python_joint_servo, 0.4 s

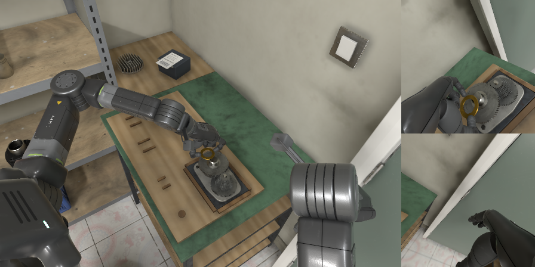R joints 117 23 -65 78 -110 103 -131, 580 -110 346, 0 0 -100, 100 0 0, 96, tips 15 -12 123, 21 106 124, 4 106 125, -13 107 122, -28 104 102. L joints 117 64 -103 113 73 -62 50, 528 259 120, 0 -5 -100, -99 10 -1, 26, tips 16 -19 107, 17 -75 108, 6 -45 63, -10 -43 56, -22 -42 51. Torso joints 191. Base. Camera 259 -204 842, 30 58 -76, 89 -45 2
right.servo_j([2.049, 0.410, -1.141, 1.368, -1.925, 1.792, -2.287])
right.gripper.move(0.096)
right.move_thumb(0.015, -0.012, 0.123)
right.move_index(0.021, 0.106, 0.124)
right.move_middle(0.004, 0.106, 0.125)
right.move_ring(-0.013, 0.107, 0.122)
right.move_little(-0.028, 0.104, 0.102)
left.servo_j([2.050, 1.111, -1.804, 1.978, 1.278, -1.076, 0.880])
left.gripper.move(0.026)
left.move_thumb(0.016, -0.019, 0.107)
left.move_index(0.017, -0.075, 0.108)
left.move_middle(0.006, -0.045, 0.063)
left.move_ring(-0.010, -0.043, 0.056)
left.move_little(-0.022, -0.042, 0.051)
torso.move(0.191)
base.move(0.000, 0.000, 0.000)

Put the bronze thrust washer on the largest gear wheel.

right.servo_j([2.050, 0.410, -1.141, 1.369, -1.924, 1.793, -2.286])
left.servo_j([2.023, 1.008, -1.810, 1.939, 1.216, -1.101, 0.939])
left.gripper.move(0.011)
left.move_thumb(0.017, -0.027, 0.105)
left.move_index(0.018, -0.065, 0.105)
left.move_middle(0.006, -0.045, 0.064)
left.move_ring(-0.011, -0.044, 0.055)
left.move_little(-0.021, -0.042, 0.051)
